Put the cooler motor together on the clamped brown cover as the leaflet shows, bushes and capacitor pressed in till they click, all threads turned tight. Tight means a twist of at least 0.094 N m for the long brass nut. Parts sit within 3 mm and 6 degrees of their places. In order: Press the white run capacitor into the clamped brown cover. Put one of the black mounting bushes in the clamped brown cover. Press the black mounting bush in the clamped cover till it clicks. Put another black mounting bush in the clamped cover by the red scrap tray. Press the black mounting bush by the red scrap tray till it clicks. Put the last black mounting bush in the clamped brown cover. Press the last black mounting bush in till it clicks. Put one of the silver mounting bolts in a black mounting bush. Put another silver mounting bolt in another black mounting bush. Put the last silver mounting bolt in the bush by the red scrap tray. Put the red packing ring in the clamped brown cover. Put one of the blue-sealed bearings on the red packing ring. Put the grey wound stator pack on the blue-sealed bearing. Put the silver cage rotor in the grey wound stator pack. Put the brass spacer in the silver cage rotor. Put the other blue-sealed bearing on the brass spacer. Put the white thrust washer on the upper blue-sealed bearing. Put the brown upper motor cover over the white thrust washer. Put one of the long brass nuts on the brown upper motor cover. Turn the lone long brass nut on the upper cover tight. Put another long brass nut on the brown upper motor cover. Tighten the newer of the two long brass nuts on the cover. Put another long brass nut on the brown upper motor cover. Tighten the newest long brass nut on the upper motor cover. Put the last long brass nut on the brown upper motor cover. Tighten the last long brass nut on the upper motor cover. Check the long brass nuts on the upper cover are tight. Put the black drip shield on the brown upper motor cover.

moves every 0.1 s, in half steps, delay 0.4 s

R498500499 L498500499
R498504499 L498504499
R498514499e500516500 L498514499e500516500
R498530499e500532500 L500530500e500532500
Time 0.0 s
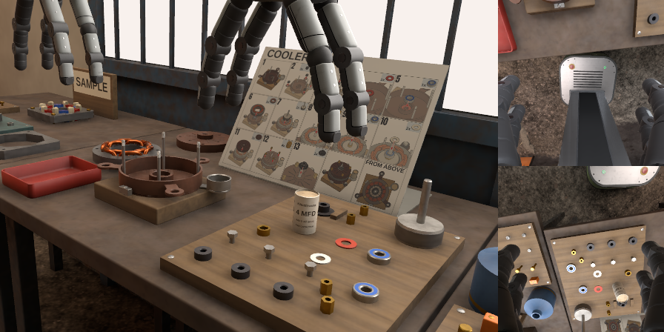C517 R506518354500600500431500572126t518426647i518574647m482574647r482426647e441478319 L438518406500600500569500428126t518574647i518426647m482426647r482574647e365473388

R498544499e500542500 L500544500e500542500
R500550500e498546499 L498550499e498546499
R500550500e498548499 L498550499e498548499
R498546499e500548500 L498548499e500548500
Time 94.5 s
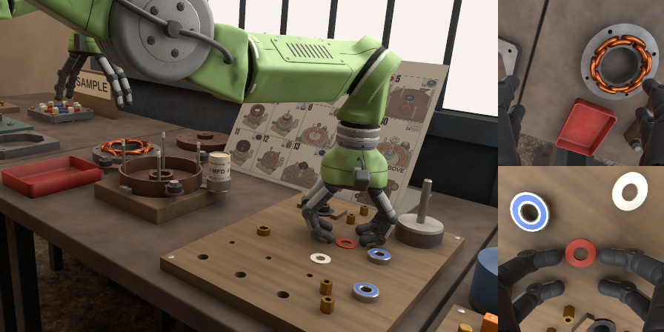C517 R540577411500600500400500508034t518475631i518525630m482525630r482475630e475503369 L417545505500600500596500472126t518574647i518426647m482426647r482574647e378495440

hold
R499498497t500504499i500495499m500497499r500503499
Ri500495499
hold
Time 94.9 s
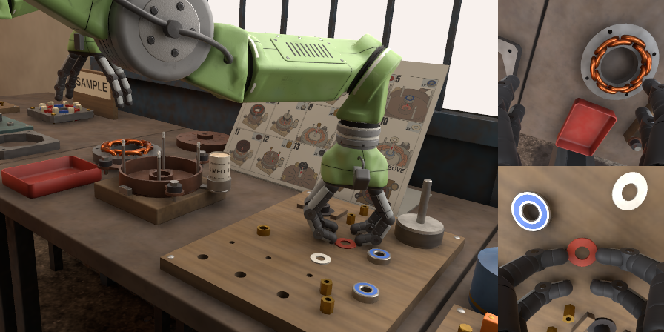C517 R540577411500600500400500508025t518480631i518521631m482518630r482482630e475503369 L417545505500600500596500472126t518574647i518426647m482426647r482574647e378495440

R498500499
hold
hold
hold
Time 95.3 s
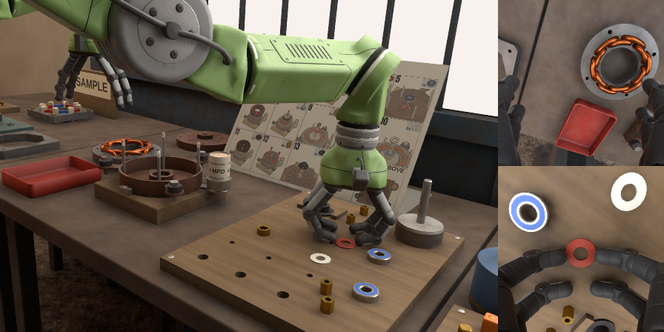C517 R540577411500600500400500508025t518480631i518521630m482515628r482485628e475503369 L417545505500600500596500472126t518574647i518426647m482426647r482574647e378495440

hold
R498502499
hold
R498500499
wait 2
R498486499
R496468501
R483442507
R466426518500502500500
R437428535
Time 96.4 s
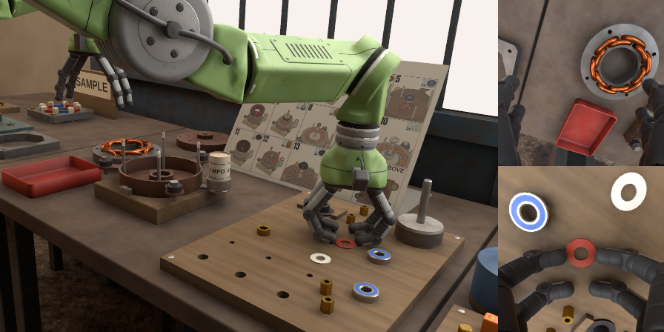C517 R540576411500600500400500508025t518480631i518521631m482515628r482485628e475503369 L417545506500600500596500472126t518574647i518426647m482426647r482574647e378495440

R412442552499504502500
R398460562499504502500
R395470565499504502500
R393476564499504502500
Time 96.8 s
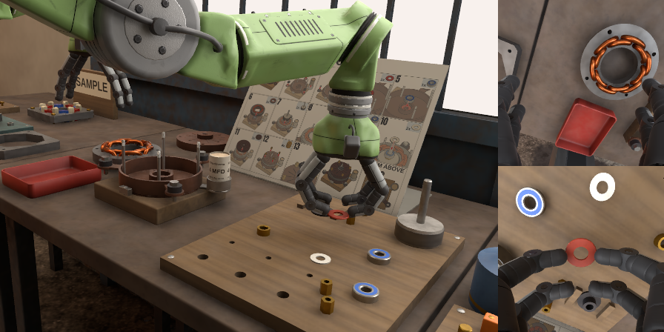C517 R535565414501600501400501509025t518480631i518521631m482515628r482485628e472502369 L417545505500600500596500472126t518574647i518426647m482426647r482574647e378495440

R393476564499504502500
R393476564499504502500
R391476563501504503500
R393476564501504503500
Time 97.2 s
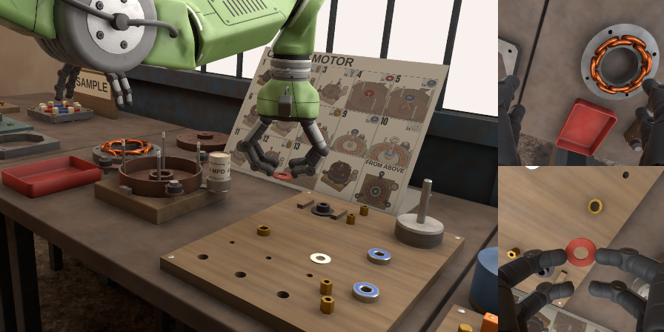C517 R513556427501600500401501512025t518480631i518521631m482515628r482485628e461502371 L417545506500600500596500472126t518574647i518426647m482426647r482574647e378495440

R393476564501504503500
R392480566501504503500
R399494560499504502500
R423520545499504502500
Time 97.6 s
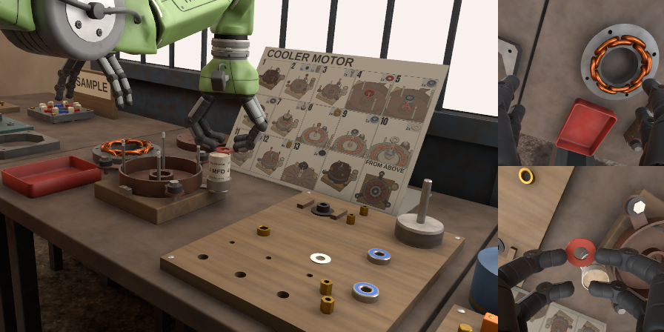C517 R490552441501600500401501515025t518480631i518521631m482515628r482485628e452500374 L417545506500600500596500472126t518574647i518426647m482426647r482574647e378495440

R453546526
R478556509
R494550500
R501530496
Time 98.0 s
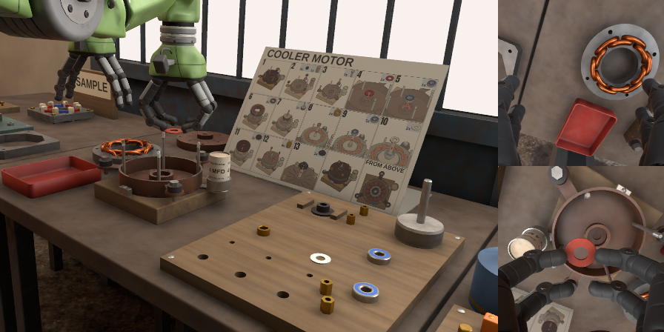C517 R467550456501600499402501518025t518480631i518521631m482515628r482485628e444496383 L417545506500600500596500472126t518574647i518426647m482426647r482574647e378495440

hold
hold
hold
hold
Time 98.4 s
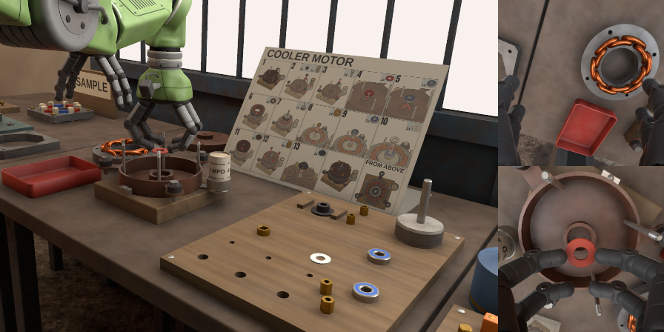C517 R464560457500600499402500518025t518480631i518521631m482515628r482485628e443499383 L417545506500600500596500472126t518574647i518426647m482426647r482574647e378495440

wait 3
R501522496
R501542496
R501542496
R501526498503500499500
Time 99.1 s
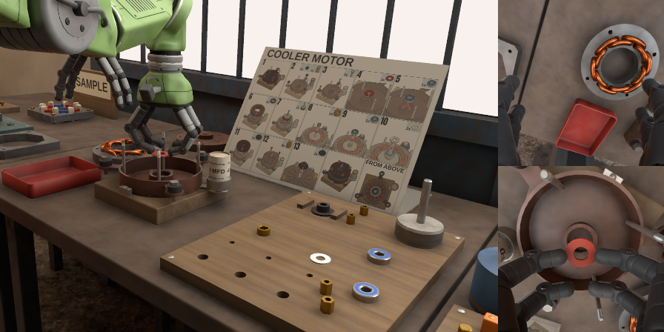C517 R464561457500600500402500518025t518480631i518521631m482515628r482485628e443500383 L417545506500600500596500472126t518574647i518426647m482426647r482574647e378495440

R501514498
hold
hold
hold
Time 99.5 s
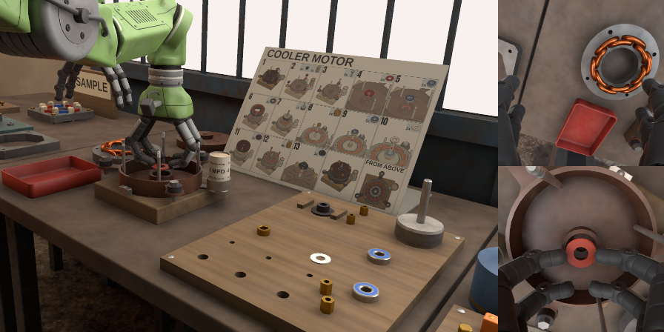C517 R465568457500600500402500518025t518480631i518521631m482515628r482485628e443502383 L417545506500600500596500472126t518574647i518426647m482426647r482574647e378495440

R499498497t500502499
R499496497t500501499i500498499
Rt500499500i500501500r500499500
Rt500499500i500502500m500502500r500498500
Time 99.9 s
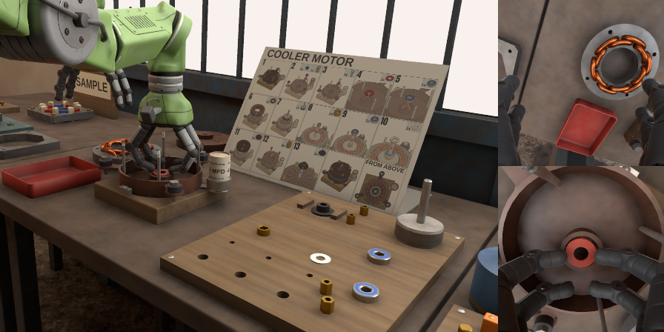C517 R465569457500600501402500518025t518480631i518521631m482515628r482485628e443502383 L417545506500600500596500472126t518574647i518426647m482426647r482574647e378495440

Rt500498500i500503500m500503500r500497500
Rt500495500i500506500m500508501r500492501
Ri500503500m500508502r500492502
Ri500502500
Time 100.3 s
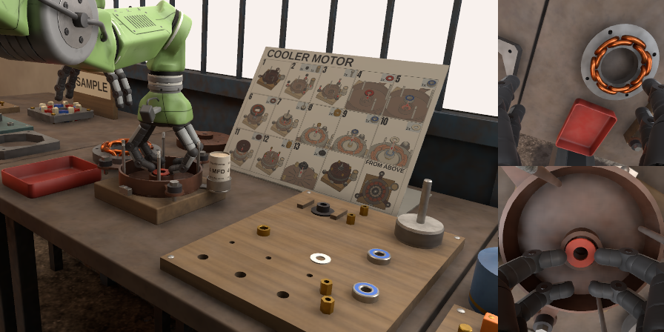C517 R465569457500600501402500518025t518479631i518521631m482515628r482484628e443502383 L417545506500600500596500472126t518574647i518426647m482426647r482574647e378495440

Rm500504501
hold
Rr500499500 Lt500505498i500495498m500495498r500505498
Lt500514492i500486493m500486493r500514493
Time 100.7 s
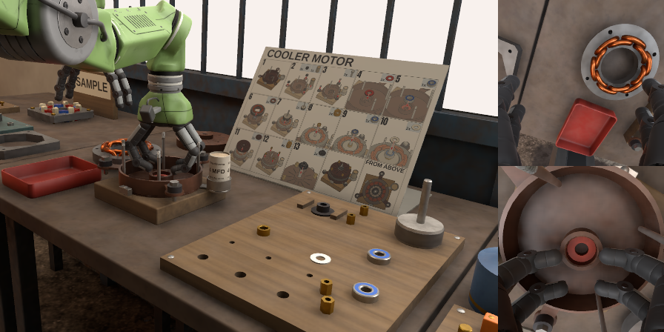C517 R465569457500600501402500518035t518475631i518525631m482523630r482477630e443502383 L417545506500600500596500472126t518574647i518426647m482426647r482574647e378495440

Lt500522485i500478486m500478486r500522486
Lt500521484i500477485m500477485r500523485
Lt500514488i500484488m500484488r500516488
Lt500505495
Lt500501498
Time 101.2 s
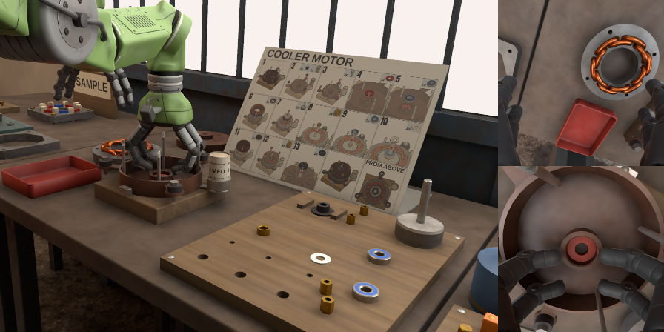C517 R465569457500600501402500518035t518474631i518526631m482525630r482475630e443502383 L417545506500600500596500472126t518584641i518417643m482417643r482583643e378495440

hold
R501494498t500498500i500502500m500503500r500497500 L503500497500502500500t500497502i500503502m500503502r500497502
R501476498 L519506494500512500500t500492507i500510506m500510506r500490506
R501454498i500502500 L539514492500524500500t500498502i500503502m500503502r500497502
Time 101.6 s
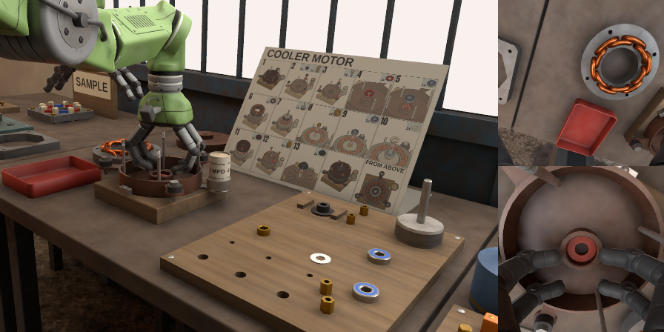C517 R465569457500600501402500518035t518474631i518526631m482525630r482475630e443502383 L417545506500600500596500472126t518601628i518398629m482398629r482602629e378495440

R501436498 L561524490500536500500t500489507i500516510m500516510r500484510
R501430496 L574528488501544498500t500496503i500504502m500504502r500496502
R512430489 L566524487503540499500t500496504i500503502m500503502r500497502
R529438478 L548516489503528499500t500499500i500507503m500507503r500493503
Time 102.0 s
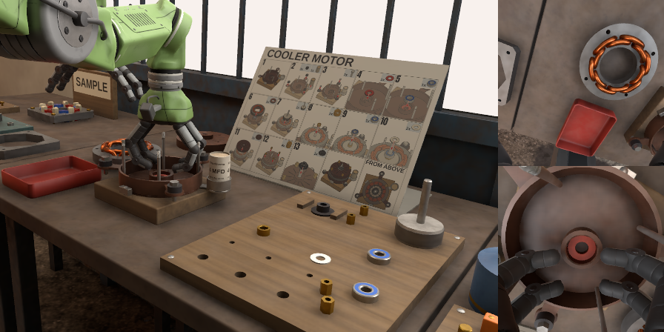C517 R465566457500600501402500518039t518472631i518527631m482528630r482472630e443501382 L420547505500600500594500466126t518596631i518404632m482404632r482596632e380495441

R559460457497502501500 L524508493501516498500t500490504i500522509m500522509r500478509
R587488439497504501500 L506502496t500500501i500499499m500499499r500501499
R603508430
R604520428500504500500
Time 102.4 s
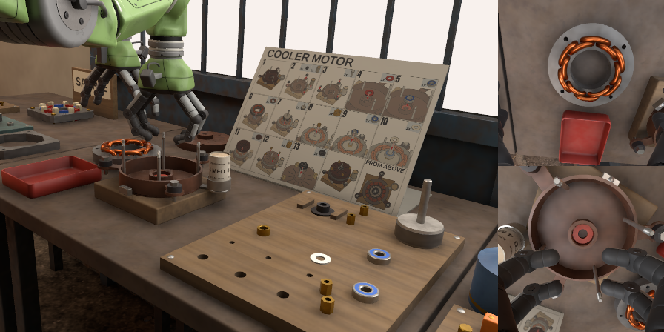C517 R466553457501600501402500518040t518472631i518528631m482528630r482472630e443497382 L433552504499600500582500443126t518591635i518410636m482410636r482590636e386495443

R604524428500504500500 L501498498t500501499
R602526428498504499500
R602522432499504497500
R600524431499504497500
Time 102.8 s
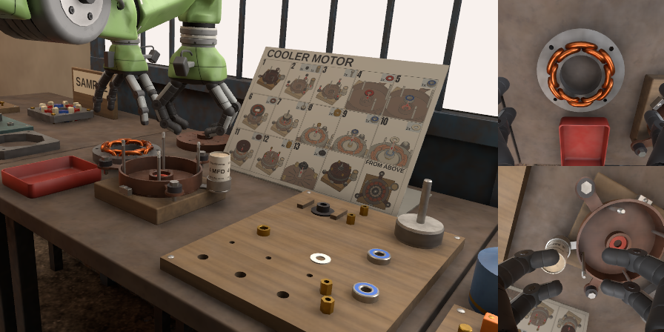C517 R482549446500600500402500520040t518472631i518528631m482528630r482472630e448497377 L436553503500600500578500437126t518589637i518415639m482415639r482585639e387495443

R601524429501504498500
R604524428501504498500
R603522430499504497500
R600522431499504497500
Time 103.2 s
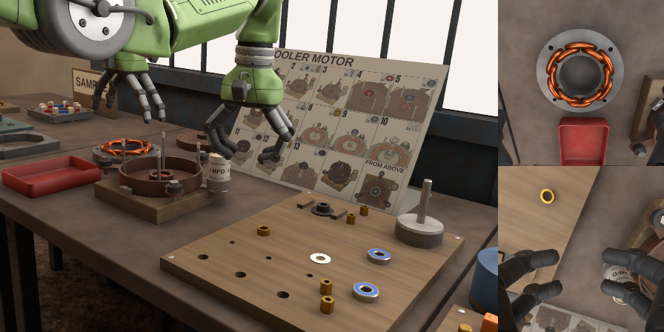C517 R507555429499600500403499523040t518472631i518528631m482528630r482472630e458500370 L436553503500600500578500438126t518590636i518410636m482410636r482590636e387495443

R600522433
R595522434501504498500
R576516446
R553510463499502496500
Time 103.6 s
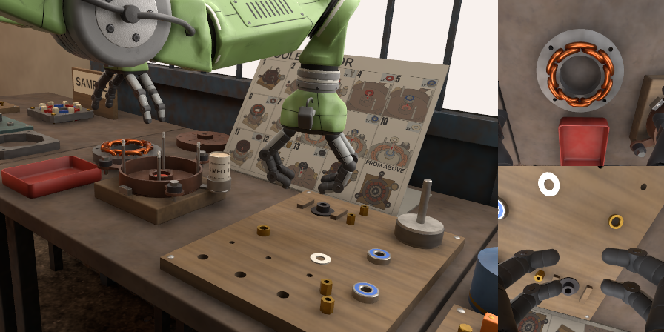C517 R530561414499600500403499526040t518472631i518528631m482528630r482472630e469499368 L436553503500600500578500438126t518590636i518410636m482410636r482590636e387495443

R527502482
hold
hold
hold
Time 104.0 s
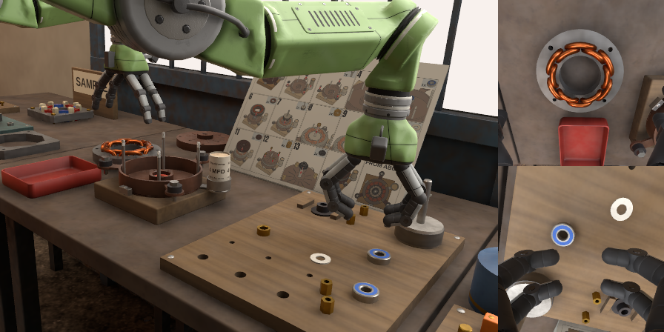C517 R547565402498600500404498528040t518472631i518528631m482528630r482472630e479497366 L436553503500600500578500438126t518590636i518410636m482410636r482590636e387495443

R498498499
hold
L498498499
R497498501 L497498501
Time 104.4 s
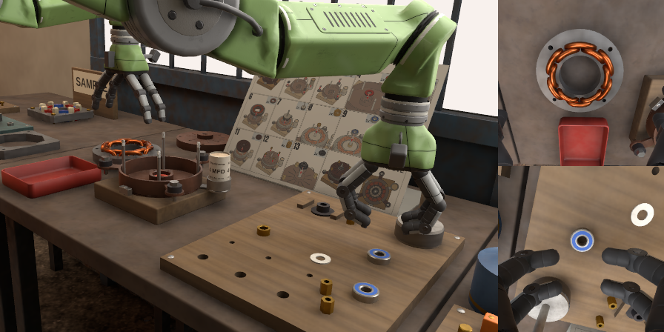C517 R550566400500600500404500529040t518472631i518528631m482528630r482472630e481496366 L436553503500600500578500438126t518590636i518410636m482410636r482590636e387495443

hold
hold
hold
R496514499
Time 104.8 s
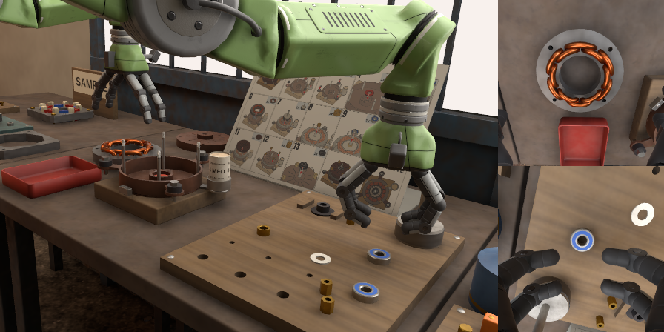C517 R550566400500600500404500529040t518472631i518528631m482528630r482472630e481497366 L436553503500600500578500438126t518590636i518410636m482410636r482590636e387495443

R494528498
R494538498
R496540499
R498538499
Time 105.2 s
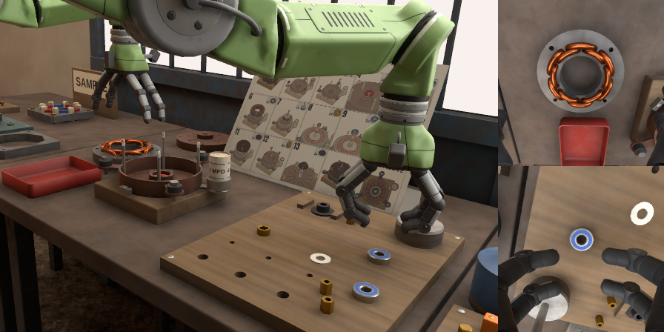C517 R550566400500600500404500529040t518472631i518528631m482528630r482472630e481496366 L436553503500600500578500438126t518590636i518410636m482410636r482590636e387495443

R498528499
R496516499
hold
hold
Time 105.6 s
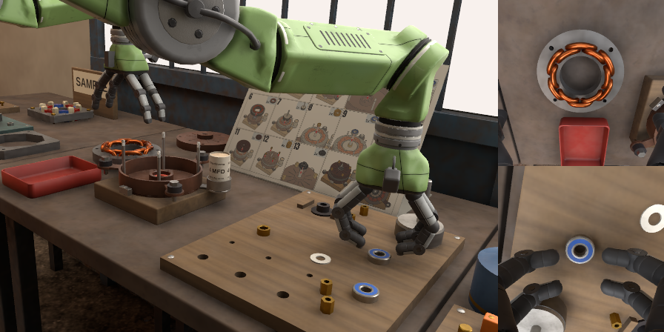C517 R550575400500600500404500529040t518472631i518528631m482528630r482472630e482498366 L436553503500600500578500438126t518590636i518410636m482410636r482590636e387495443

Rm500500501r500500501
Rt500504500i500498501m500498501r500502501
R499500497t500510500i500492500m500492500r500508500
Rt500512500i500488500m500488500r500512500
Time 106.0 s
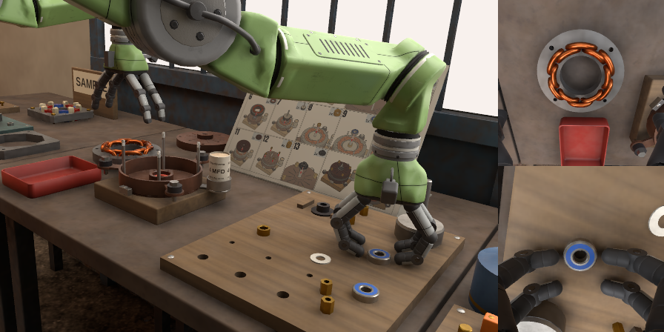C517 R550577400500600500404500528039t518472631i518528630m482528630r482472630e482499366 L436553503500600500578500438126t518590636i518410636m482410636r482590636e387495443

Ri500488500m500488500r500512500
Rt500496500i500498500m500500499r500500499
R497500497t500498498i500494497m500500498r500500498
Rt500502496i500491494m500497496r500503496
Rt500505496i500491495m500494496r500506496
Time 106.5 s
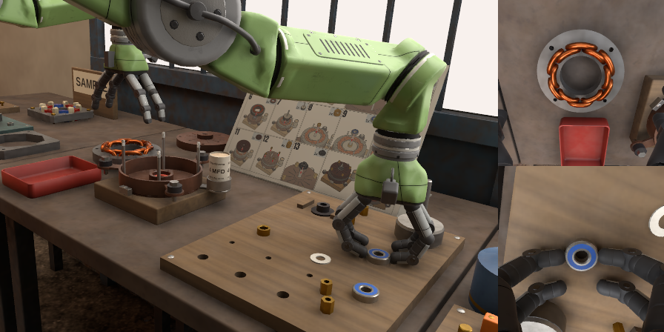C517 R550577400500600500404500528026t518480631i518523631m482520630r482481630e482499366 L436553503500600500578500438126t518590636i518410636m482410636r482590636e387495443

Rt500508497i500490496m500492497r500508497
R498498499t500509497i500490497m500494499r500506499
Rt500509498i500489497
hold
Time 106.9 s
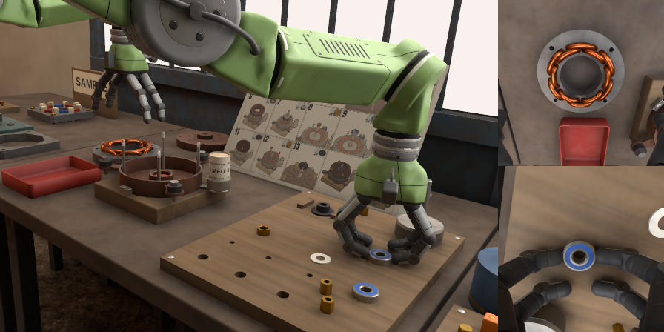C517 R550577400500600500404500528027t518477630i518520630m482517628r482483628e482499366 L436553503500600500578500438126t518590636i518410636m482410636r482590636e387495443

hold
hold
hold
R498486499
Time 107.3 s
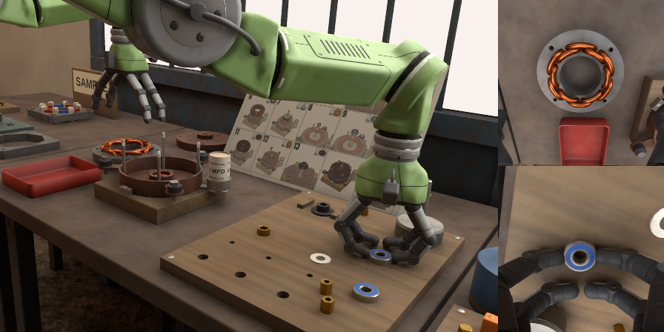C517 R550577400500600500404500529025t519479630i518520630m482510626r482490626e482499366 L436553503500600500578500438126t518590636i518410636m482410636r482590636e387495443

R493470502
R476450513
R454438528500498500500
R428442547
R407454561499496502500
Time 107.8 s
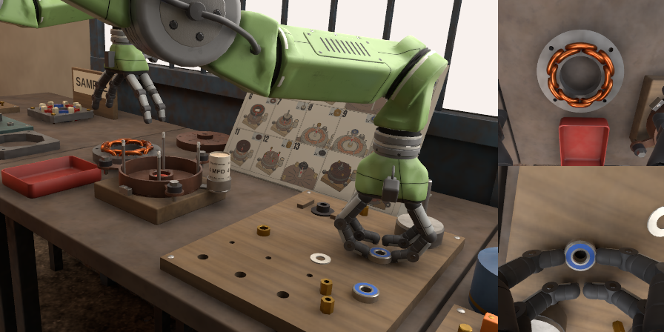C517 R550574400500600500404500529025t519479631i518521631m482509626r482491626e481499366 L436553503500600500578500438126t518590636i518410636m482410636r482590636e387495443

R397466565499496502500
R396472567499496502500
R395476569499496502500
R395476569501496503500
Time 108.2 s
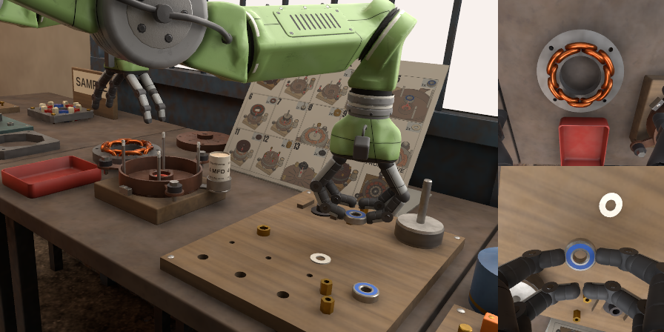C517 R539564407501600500404501528025t519479631i518521631m482509626r482491626e474500366 L436553503500600500578500438126t518590636i518410636m482410636r482590636e387495443

R393474569501496503500
R393474569499496502500
R395474569499496502500
R396474567501496503500
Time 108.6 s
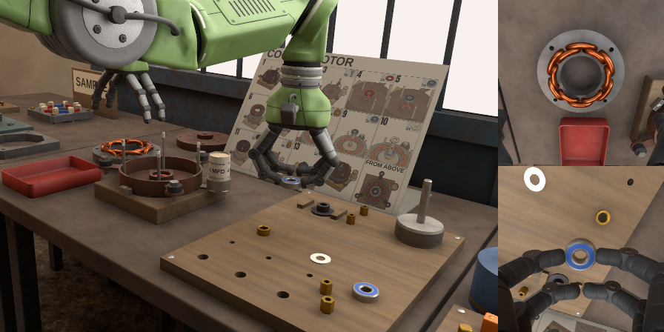C517 R517558422501600500403501525025t519479631i518521631m482509626r482491626e461500368 L436553503500600500578500438126t518590636i518410636m482410636r482590636e387495443

R394476567501496503500
R396476567499496502500
R396482567499496502500
R401492565501496503500
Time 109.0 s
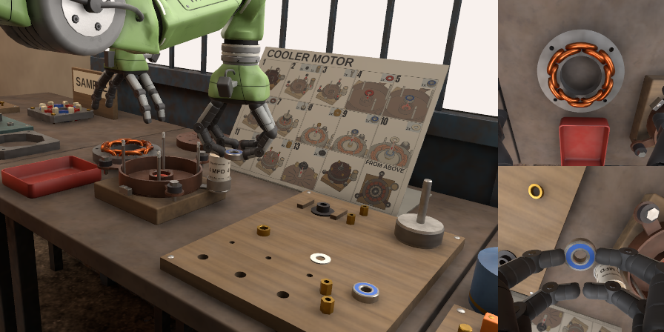C517 R492552439501600500402501522025t519479631i518521631m482509626r482491626e451498373 L436553503500600500578500438126t518590636i518410636m482410636r482590636e387495443

R427520546
R457544527
R480556510
R496550501
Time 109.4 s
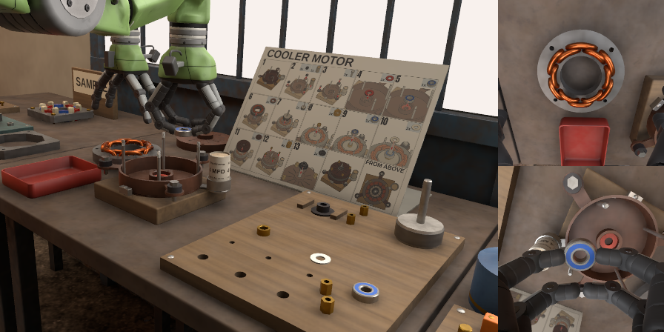C517 R470549453501600500402501519025t519479631i518521631m482509626r482491626e444494381 L436553503500600500578500438126t518590636i518410636m482410636r482590636e387495443

R501530496
hold
R499500497
hold
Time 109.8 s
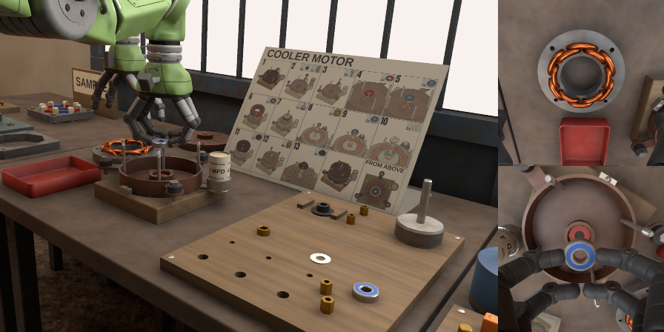C517 R464558458500600499402500519025t519479631i518521631m482509626r482491626e443496383 L436553503500600500578500438126t518590636i518410636m482410636r482590636e387495443

R499502497
R501514498501498498500
R503528499499498497500
R501534498
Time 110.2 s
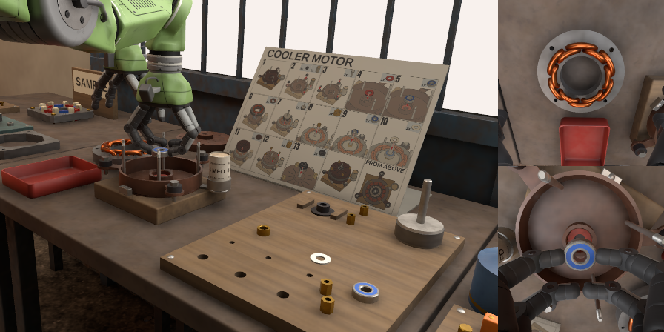C517 R464561457500600500402500519025t519479631i518521631m482509626r482491626e443498383 L436553503500600500578500438126t518590636i518410636m482410636r482590636e387495443

R501530498
R499522496
R499512496
R499506497
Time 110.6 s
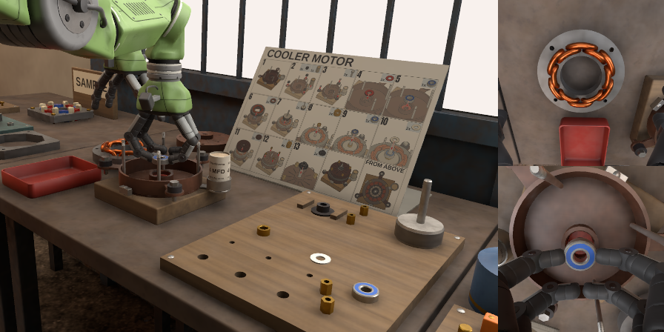C517 R464566458501600499402501518025t519479631i518521631m482509626r482491626e443499384 L436553503500600500578500438126t518590636i518410636m482410636r482590636e387495443

hold
hold
hold
Rt500504498i500493497
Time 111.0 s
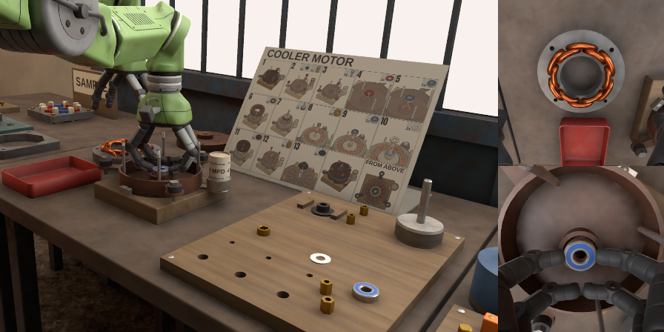C517 R464569457501600500402501518025t519479631i518521631m482509626r482491626e443500383 L436553503500600500578500438126t518590636i518410636m482410636r482590636e387495443

R499500497t500500501i500499500
Rt500499500i500501500m500501500r500499500
Rt500498500i500501500m500502500r500498500
Rt500498500i500502500m500503500r500497500
Rt500497500i500503500m500504500r500496500
Rt500492499i500509500m500513502r500487502
Rt500491501i500511501m500514504r500486504
Rt500492502i500511501m500512504r500488504
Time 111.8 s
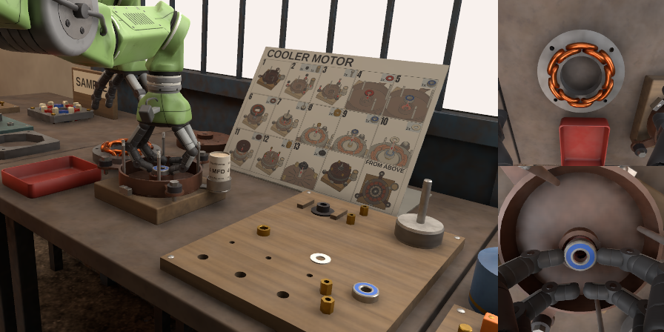C517 R464569458501600500402501518029t519477631i518522630m482510626r482490626e443500384 L436553503500600500578500438126t518590636i518410636m482410636r482590636e387495443

Rt500501500i500503500r500493502
Ri500497500m500504501r500496501
Rt500504499i500495500
Ri500496500
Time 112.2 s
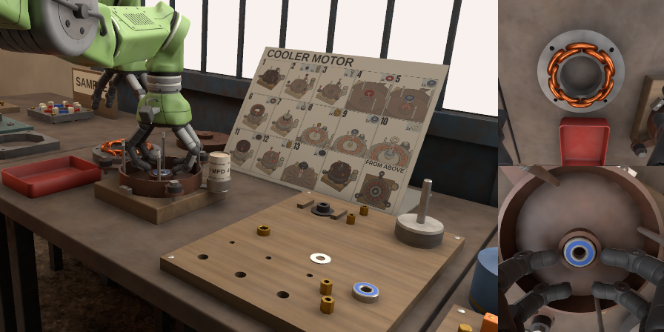C517 R464570457501600499402501518046t519469631i518531631m482523629r482478629e443500383 L436553503500600500578500438126t518590636i518410636m482410636r482590636e387495443

hold
R501498496
hold
hold
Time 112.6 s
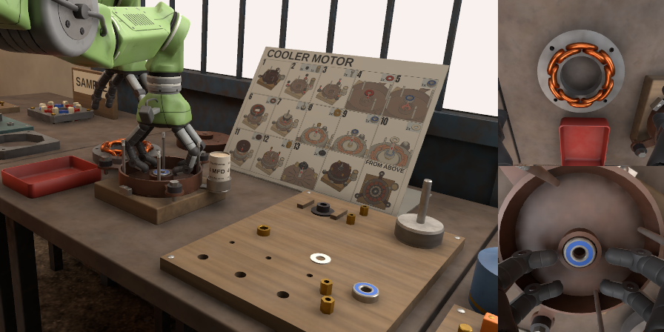C517 R464570457501600500402501518042t519471631i518530631m482528630r482472630e443500383 L436553503500600500578500438126t518590636i518410636m482410636r482590636e387495443

hold
R499474497t500495502i500505502m500506503r500494503 L499520496
R499450497t500491507i500510508m500510509r500490509 L499542496
R501434498t500492508m500509508r500491508 L499556496
R501430498t500495505 L499560497502498501500
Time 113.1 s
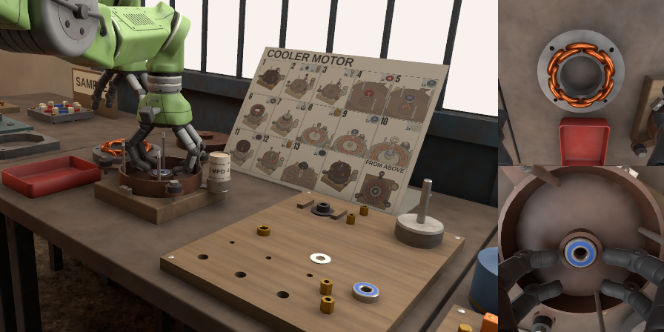C517 R464570457501600500402501518041t519472631i518529631m482528630r482472630e443500383 L436553503500600500578500438126t518590636i518410636m482410636r482590636e387495443

R511428493i500501501 L499558497
R526430486t500498501 L499548497
R562444473t500500499 L499542497
R595464459t500500499 L499536496
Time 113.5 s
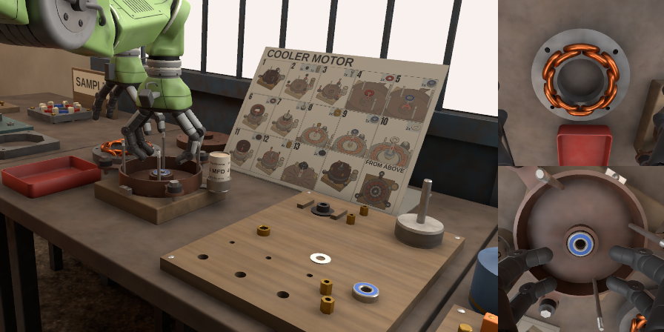C517 R464559457501600500402501518059t519463638i518538638m482538638r482462638e442496383 L436563503500600500578500438126t518590636i518410636m482410636r482590636e387499443

R613484450 L499522496
R618494448
R618498448t500500501
R617498450
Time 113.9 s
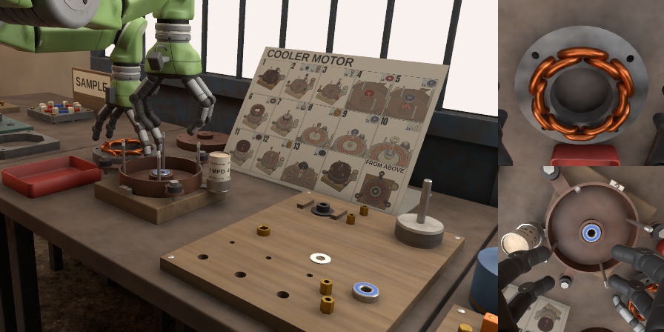C517 R471547455501600500402501518061t519462639i518538639m482538639r482462639e445492382 L436573503499600500579500438126t518590636i518410636m482410636r482590636e387502443

R615500451
R610500452501500498500
R588498461 L500498500
R561498472
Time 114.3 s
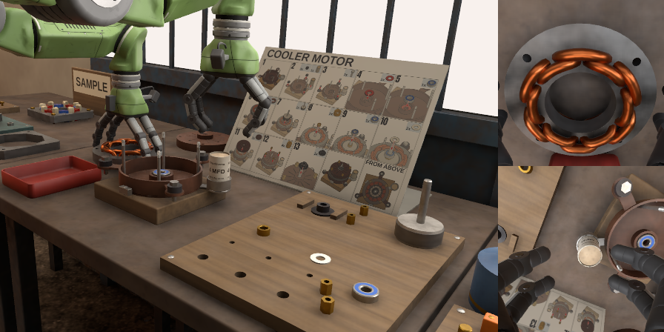C517 R496545444500600500402500518060t519462638i518538639m482538639r482462639e455492379 L436576503500600500579500438126t518590636i518410636m482410636r482590636e387503443

R531498485
hold
hold
hold
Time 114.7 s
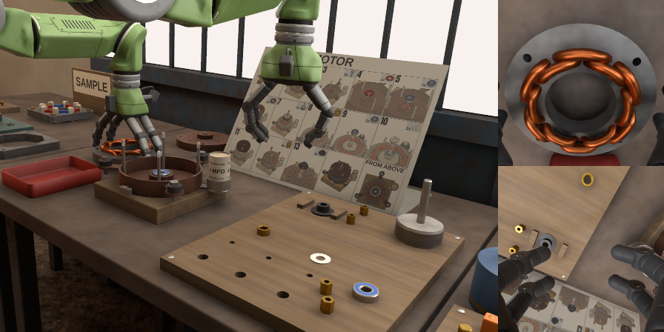C517 R520545434500600500402500518060t519462639i518538639m482538639r482462639e467490378 L436575503500600500579500438126t518590636i518410636m482410636r482590636e387503443

hold
hold
hold
R498500499
